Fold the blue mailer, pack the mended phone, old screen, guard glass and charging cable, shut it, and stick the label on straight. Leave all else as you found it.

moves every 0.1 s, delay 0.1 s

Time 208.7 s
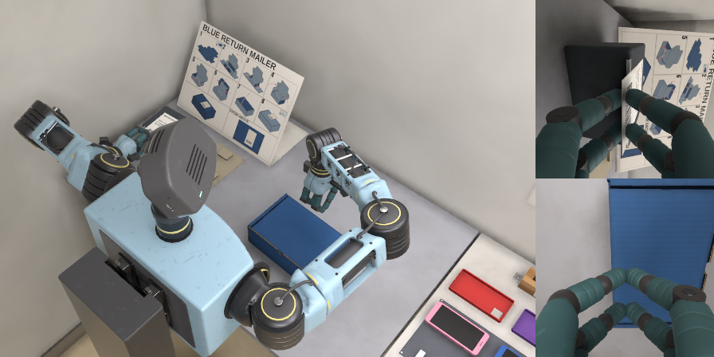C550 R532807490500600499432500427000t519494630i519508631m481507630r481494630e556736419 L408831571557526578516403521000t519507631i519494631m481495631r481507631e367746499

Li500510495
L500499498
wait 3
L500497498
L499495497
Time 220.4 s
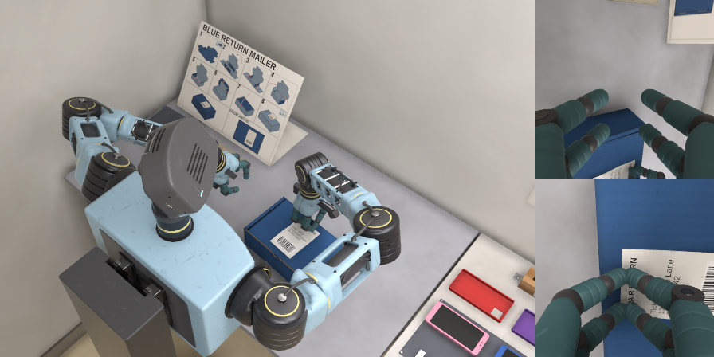C550 R526827488501600500431500428000t519496631i519507630m481506630r481495630e554745421 L477810513532588535561453564028t519522631i519478631m481478631r481522631e386754511

R491501478
R487501476
R484501476t500513494i500482491m500484492r500516491
R482502477t500509496i500488494m500490495r500510495 L500500499
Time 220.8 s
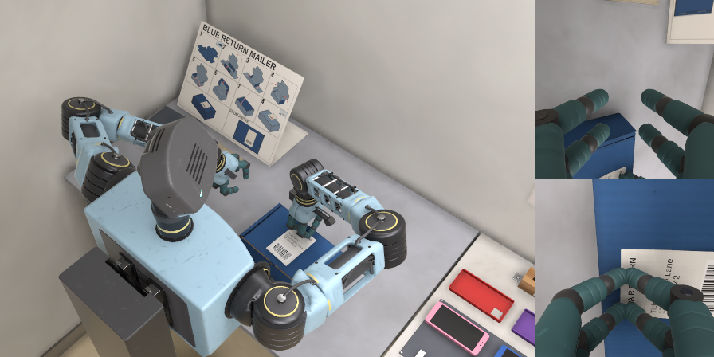C550 R522827481501600500431501428000t519496631i519506631m481506630r481495630e557745418 L477810512532588535561453564028t519522631i519478631m481478631r481522631e386754511

R480502478t500506497i500491496m500493497r500507497
R480502478t500507497
R479502478t500508497i500489496m500491496r500509496
R480502478t500507498i500491497m500493497r500507497
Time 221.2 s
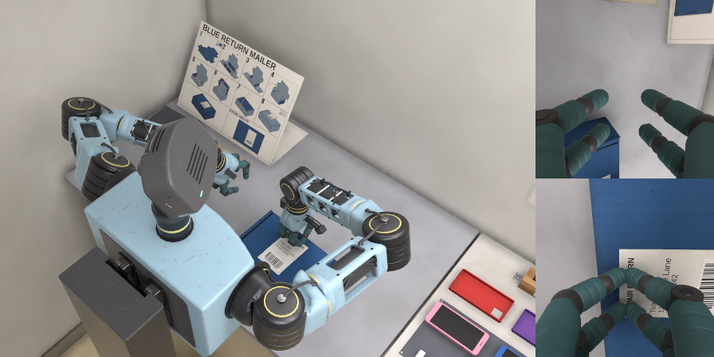C550 R516827475501600500431501428000t519495631i519507631m481506630r481495631e558744417 L477810512532588535561453564028t519522631i519478631m481478631r481522631e385754511

R481502479t500507497i500491496
R486502484t500508496i500490495m500491496r500509496
Rt500509496i500488494m500490495r500510495
Rt500510496i500487494m500489495r500512495
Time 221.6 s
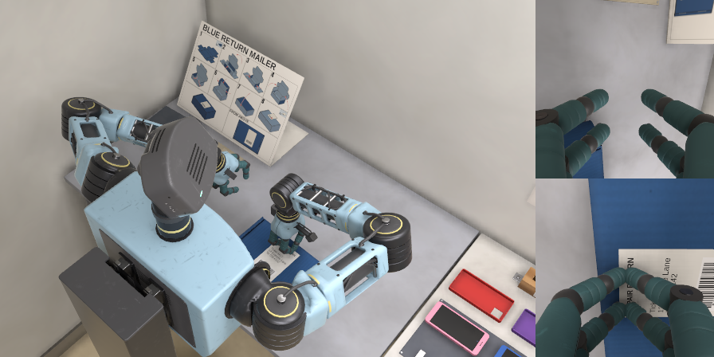C550 R511827470501600500431501428000t519495631i519506631m481506630r481495631e558744417 L477810512532588535561453564028t519522631i519478631m481478631r481522631e385754511

Rt500511495i500486493m500488494r500513494
Rt500512495i500484493m500486494r500514493
Rt500512494i500483492m500485493r500515492
Rt500513494i500482491m500484492r500516491 L503501494497500501500
Rt500514493i500481490m500483491r500517491 L508503486493500501500
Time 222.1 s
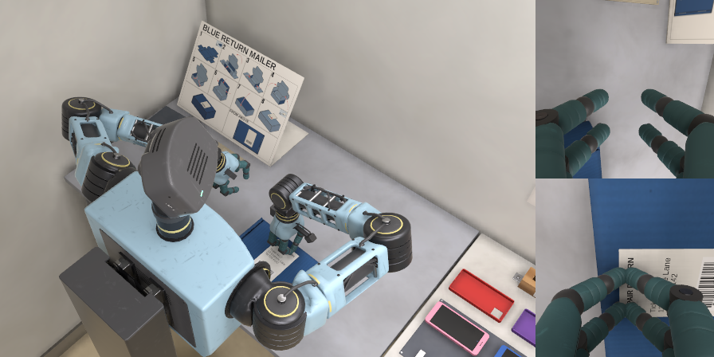C550 R511827470501600500431501428000t519495631i519506631m481506631r481495631e558744417 L477810512532588535561453564028t519522631i519478631m481478631r481522631e386754511

Rt500515493i500480489m500482490r500519490 L515506475487501503500
Rt500516492i500479488m500481489r500520489 L520509465482502504500
Rt500516491i500478487m500480488r500521488 L525511458479502504500
L527512455477502505500
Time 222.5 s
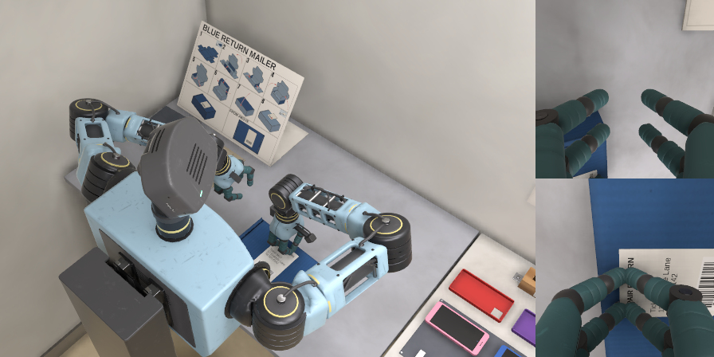C550 R511827470501600500431500428000t519496631i519506631m481506630r481495631e558744417 L482812505529593521563465569028t519522631i519478631m481478631r481522631e393758514

L527513454476502505500e538517506
L527514454476502505500
L524516458480502504500
R499501498 L520519465486501502500
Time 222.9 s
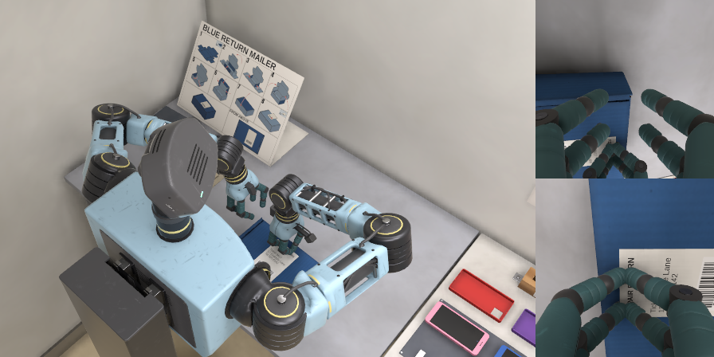C550 R511827470501600500431500428000t519496631i519506631m481505630r481495631e558745417 L490817490524597496565487575028t519522631i519478631m481478631r481522631e406764515

L514522474492501501500
L509522483
L505519490
L502514494
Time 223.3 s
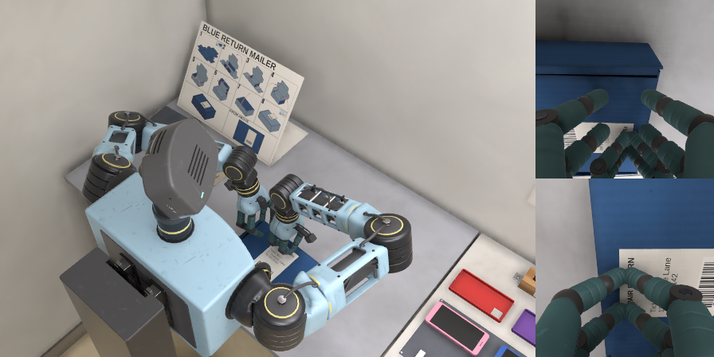C550 R511827470501600500431500428000t519496631i519506631m481505630r481495631e558745417 L495824482522597486566496575028t519522631i519478631m481478631r481522631e411769514

R499502497 L501510496
L500505498i500500501
hold
R499502498 Lt500498500i500502500m500504499r500496499
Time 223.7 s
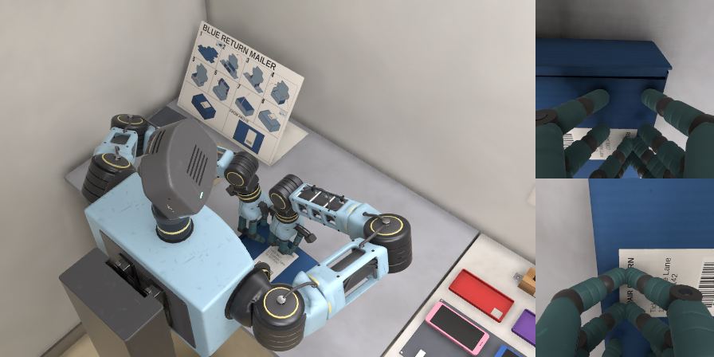C550 R511827470501600500431501428000t519495631i519506631m481505630r481495631e558745417 L495826481522597486566495575028t519523631i519479630m481478631r481522631e411769513

Lt500494499i500506499m500509498r500491498
L500505499t500491498i500511497m500513496r500487496
R498502496 Lt500492498m500510497r500490497
R496502489 Lt500496499i500507499m500503499r500497499
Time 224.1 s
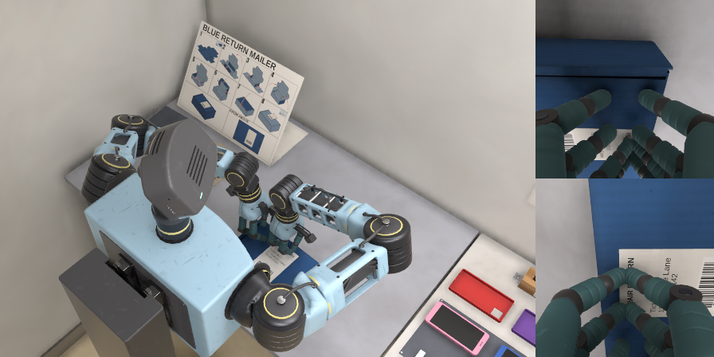C550 R511827470501600500431501428000t519495631i519506631m481505630r481495631e558745417 L496826481522597487566495575016t519517629i519485628m481488628r481511628e411770513

R493502480 Lt500500501i500500501m500497501r500503501
R489502474t500515493i500480489m500482490r500519489 Lt500503502i500496502m500494502r500506502
R485502471t500511495i500485493m500488494r500514493 Lt500505502i500495502m500494502r500506502
R482502473t500508497i500490496m500493497r500509496 Li500495503m500495502r500505502
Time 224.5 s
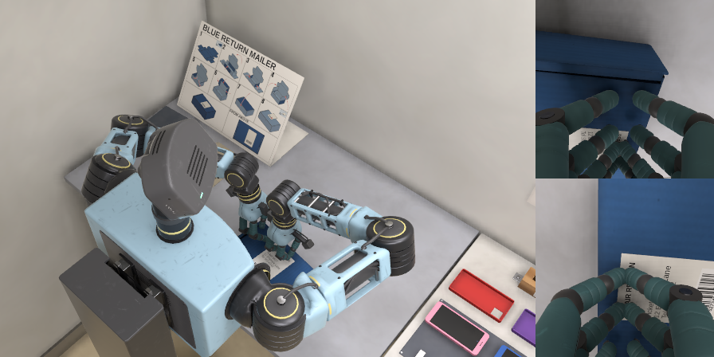C550 R508827464501600501431501428000t518495631i519506631m481505630r481494631e560745415 L495826480522597486566495575012t518515629i519486628m481485629r481515629e411770513

R480502475i500491496m500494497r500508496 Lt500505502i500495502m500496501r500504501
R479502475i500490495m500492496r500509495 Lt500505502i500495502r500503501
R479502474t500510496i500488494m500490495r500511495 Lm500498500r500503500
R479502474t500511495i500487493m500489494r500512494 Li500496502m500498500
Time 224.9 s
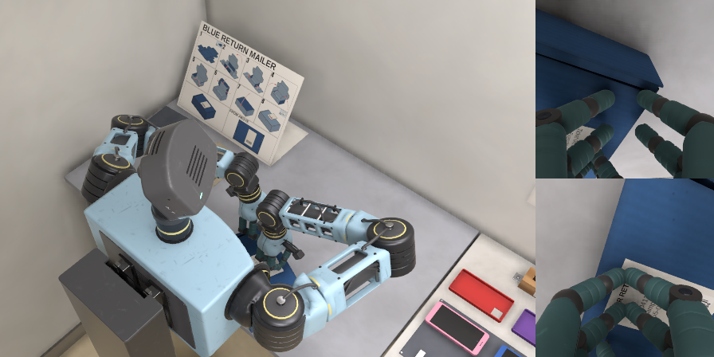C550 R502826457501600501431501428000t518494632i519506631m481506630r481495630e560745415 L495826480522597486566496575020t518519630i519483629m481481630r481519630e411770513

R479503474t501513494i500486493m500488494r500513494
R484503481t501514494i500486493m500486494r500514493
R490502489t500510496i500490496m500491497r500510496
Rt500509496i500491496m500492497r500508496 Lt501504501
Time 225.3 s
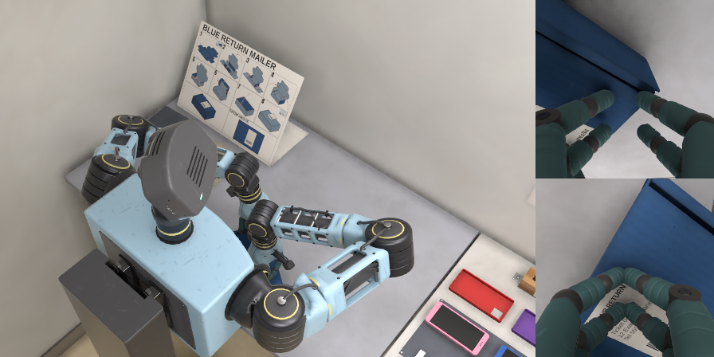C550 R497826451502600501431501428000t519493632i519505631m481506631r481495631e559746416 L495826480522597486567496574018t517517630i519483629m481480630r481520630e411770513

Rt500511495i500490495m500491495r500510495
Rt500512495i500489495m500489495r500511495
Rt500513494i500488494m500489494r500512494
R501503500i500488493m500488493r500513493
R507503506t500514493i500487492m500487492r500514492
R513502512t500514493i500486492
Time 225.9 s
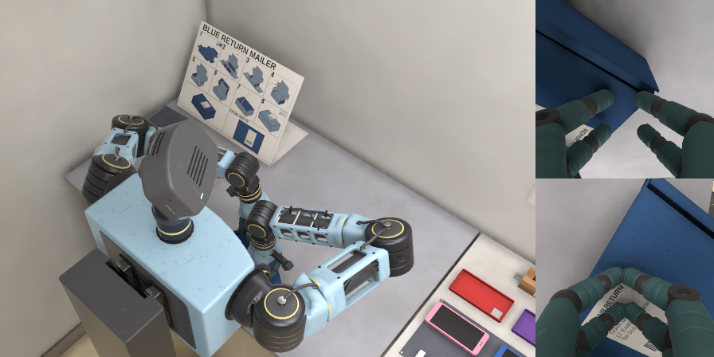C550 R497827451501600500431501428000t519493632i519504631m481506630r481495630e559746415 L495826480522597486567496574018t517517630i519482629m481480630r481520630e411770513

R518502516t500506497i500494496m500495497r500505497
R520501520t500504498
R520502521t500511495i500484492m500486493r500514493
R519502523t500514493i500477488m500481490r500519489
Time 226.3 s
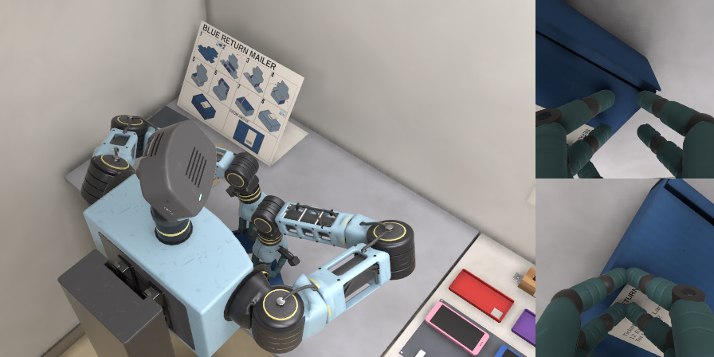C550 R502827455501600499431500428000t519496630i519509631m481507630r481495630e560746414 L495826481522597486566495575019t518520630i519485628m481480630r481520630e411769513

R518502524t500514493i500475487m500480489r500520489
R516502526t500511493
R514502527 Lt500497500i500497501m500501500r500499500
R512501526t500512493i500474487m500480489r500520489 Lt500496499i500500501m500504499r500496499
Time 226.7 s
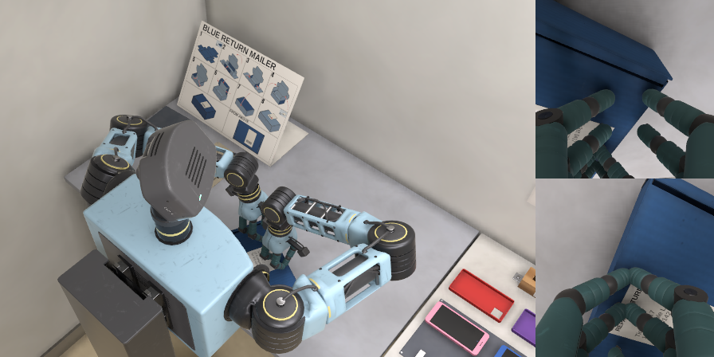C550 R508827462500600498431499428000t519499629i519509631m481506630r481496630e560746414 L495826481522597488566494575023t519523631i519484629m481480630r481520630e411769513

R510501525t500512494
R506502521 Li500498501m500502500r500498500
R503502514t500509495i500479490m500484492r500516491 Lt500499500i500496501m500499500r500501500
Rt500503498i500490496m500494497r500506497 Lt500500501i500494502r500502501
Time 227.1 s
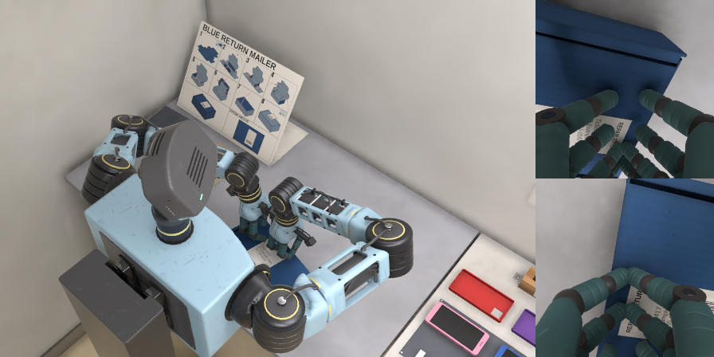C550 R511827469501600498431499428000t519498630i519508631m481506630r481496630e558746416 L496826481522597487566495575017t519520630i519487629m481483630r481517630e411769513

Rt500508495i500484492m500487493r500512493 Lm500498501r500502501
Rt500513493i500476487m500480489r500519489 Lt499501501i500494502r500502501
Li500494502m500498501
Rr500520489
Rm500480489 L499500499t500501501r500501500
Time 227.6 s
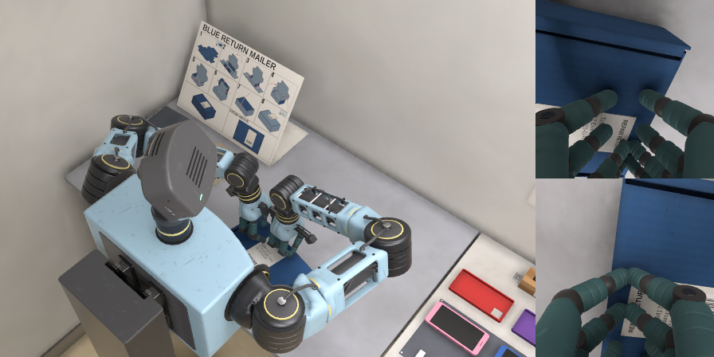C550 R511827469501600499431500428000t519498630i519508631m481506630r481495630e558746416 L496826481522597487566494575018t519520630i519486629m481480631r481520631e411769513

R499501504 L499494500
Rt500509495i500480490m500484492r500516491 L498486501i500494502
Rt500503498i500490496m500494497r500506497 L496478505500500500500
R499502500t500500499i500495498m500499499r500501499 L491474515t500501500i500497500m500498500r500502500
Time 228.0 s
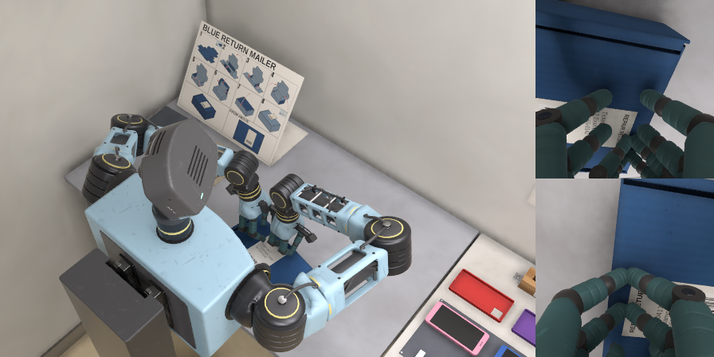C550 R511827470501600499431500428000t519497630i519507631m481506630r481495630e558746416 L495823482522597486566495575025t519521631i519480631m481480631r481520631e411768514

R499502499i500496498 L486476526i500498500
Rt500501499r500501499 L488483525
Rt500505498i500491496m500493497r500507497 L492491516
Rt500511495i500483491m500484492r500515492
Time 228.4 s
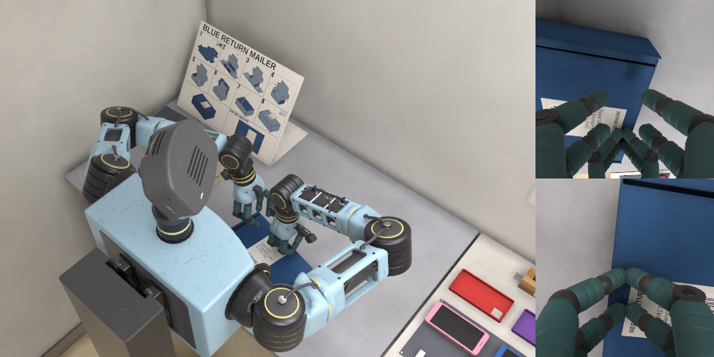C550 R511827470501600499431500428000t519495630i519507630m481507630r481494630e558746416 L492816488522597487566495575027t519522631i519478631m481478631r481522631e405764515

Rt500514493i500478488m500480489r500520489
Rt500514493
Ri500478488 L497498504
L490494520
Rm500480489 L483488537
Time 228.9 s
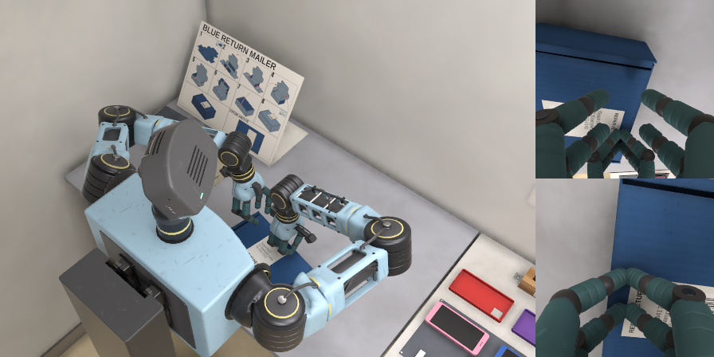C550 R511827470501600499431500428000t519496629i519507630m481506629r481495629e558746416 L491816490522597487566495575028t519522631i519478631m481478631r481522631e404763515

R500502500t500514493i500477488r500520489 L477485549
L477484549501500500500
L482488538
Rt500509496i500483492m500486493r500514493 L488492526
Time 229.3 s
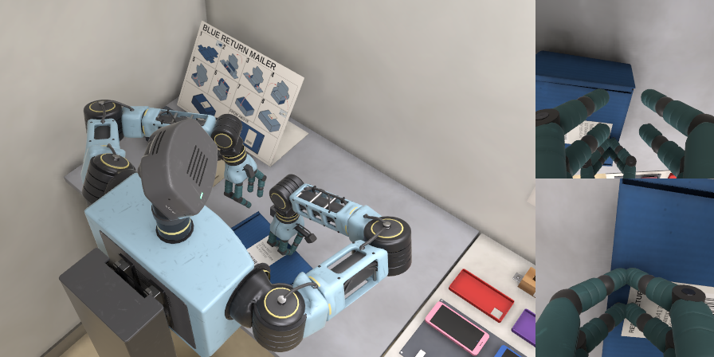C550 R511827470501600499431500428000t519497630i519507630m481506629r481496630e558746416 L484811504522597487566495575028t519522631i519478631m481478631r481522631e395757515

Rt500503499i500493497m500496498r500504498 L492495516
Rt500502499i500494498m500497499r500503499 L494496512
Rt500508497i500486494m500488495r500511495
Rt500513493i500478488m500480489r500519489
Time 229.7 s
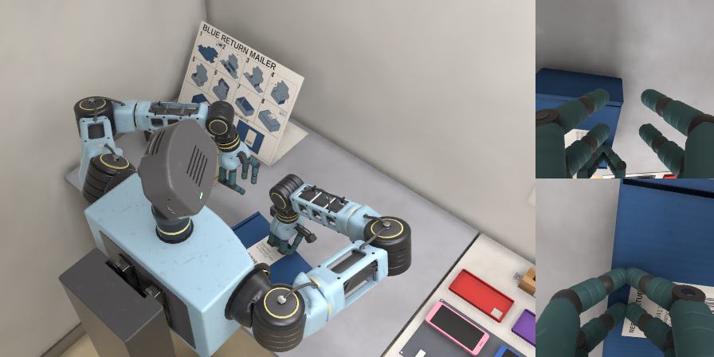C550 R511827470501600499431500428000t519496630i519507631m481507630r481495630e558746416 L482810510522597487566495575028t519522631i519478631m481478631r481522631e393756514

Rt500514493i500477488m500479489r500520489
Rt500514493
Rr500520489
R500502500
R504502504
R509502509
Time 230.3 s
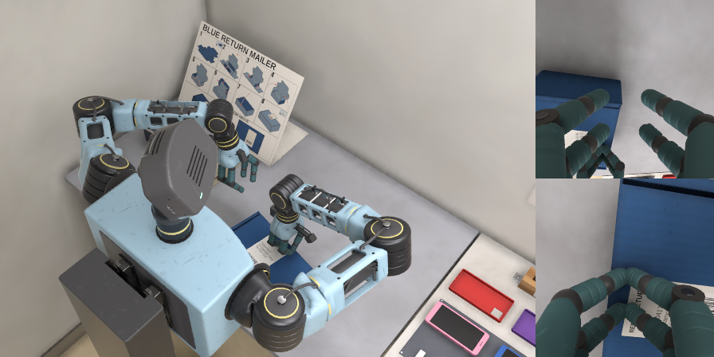C550 R511827470501600499431500428000t519497630i519507631m481506630r481495630e558746416 L481810511522597487566494575028t519522631i519478631m481478631r481522631e393756514

R515502515
R519502518
R521502518
R521502518
